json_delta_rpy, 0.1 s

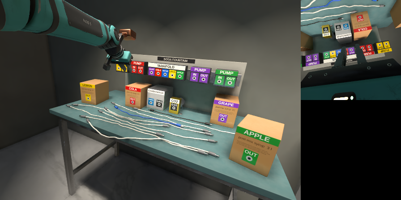R 753 64 1097, 77 -5 -63, 7 100 0, 26. Base. Camera 8 -289 1198, 91 27 -31, 30 -95 6

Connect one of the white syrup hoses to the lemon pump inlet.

{"arm": {"position": {"x": 17.9, "y": 17.0, "z": -11.3}, "rotation": {"roll": -0.1, "pitch": 0.0, "yaw": 4.0}}}
